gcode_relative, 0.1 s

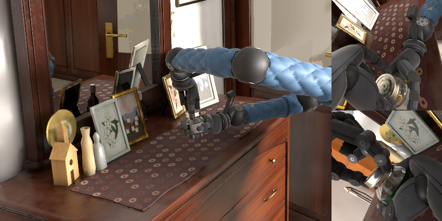R 529 305 112, -29 95 5, 95 30 -9, 18, tips 17 32 120, 26 74 123, 6 58 118, -14 43 57. L 544 277 156, -10 -2 -99, -46 89 3, 23, tips 11 -21 122, 26 -76 123, 6 -45 64, -14 -43 56. Camera -296 1724 688, 52 -80 -30, -84 -53 -5

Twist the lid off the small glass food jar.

T1 G91 G1 X0.0 Y0.0 Z0.0 A0.0 B0.0 C0.0 S3.2
T2 G91 G1 X1.6 Y1.3 Z-0.3 A0.1 B-0.1 C1.1 S7.3
